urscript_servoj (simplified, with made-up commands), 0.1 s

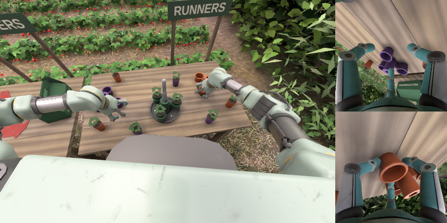R joints 57 24 -74 58 68 -66 52, 665 -206 35, 38 3 -92, 92 7 38, 55, tips 0 -34 146, 31 18 146, -31 18 146. L joints 55 65 -85 128 63 -84 99, 426 308 130, 39 2 -92, -92 -5 -39, 81, tips 0 49 147, 42 -24 147, -42 -24 147. Torso joints 476. Base. Camera 93 6 714, 49 4 -87, 7 -100 0
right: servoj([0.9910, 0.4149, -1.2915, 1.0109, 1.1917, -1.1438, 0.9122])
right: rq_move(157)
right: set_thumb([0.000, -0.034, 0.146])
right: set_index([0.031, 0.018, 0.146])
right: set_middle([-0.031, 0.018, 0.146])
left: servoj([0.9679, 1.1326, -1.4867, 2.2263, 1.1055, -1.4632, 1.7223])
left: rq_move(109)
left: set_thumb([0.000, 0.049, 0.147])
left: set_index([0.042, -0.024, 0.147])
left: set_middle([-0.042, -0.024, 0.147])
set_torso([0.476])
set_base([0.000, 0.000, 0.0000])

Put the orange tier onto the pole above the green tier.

right: servoj([0.9963, 0.4248, -1.2908, 1.0376, 1.1923, -1.1606, 0.9312])
right: rq_move(184)
right: set_thumb([0.000, -0.020, 0.141])
right: set_index([0.011, 0.007, 0.139])
right: set_middle([-0.011, 0.007, 0.139])
set_base([0.000, 0.000, 0.0002])
